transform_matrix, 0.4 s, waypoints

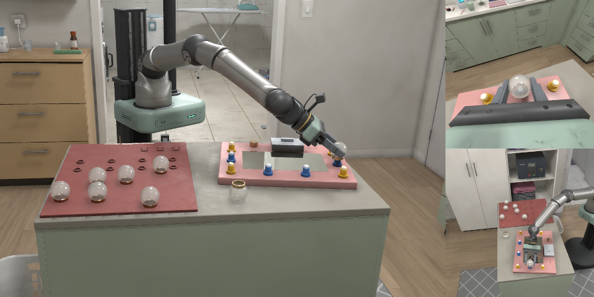R 882 108 72, 60 55 -57, 67 -74 0, 44. Base. Camera 1679 -988 563, -72 60 -35, 63 78 3
matrix: 0.426 0.674 0.604 0.882 0.386 -0.739 0.553 0.108 0.819 -0.002 -0.574 0.072; gripper: 0.044
base: 0.000 0.000 0.000

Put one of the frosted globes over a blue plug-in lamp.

matrix: 0.421 0.702 0.574 0.866 0.418 -0.712 0.564 0.040 0.805 0.002 -0.593 0.111; gripper: 0.033
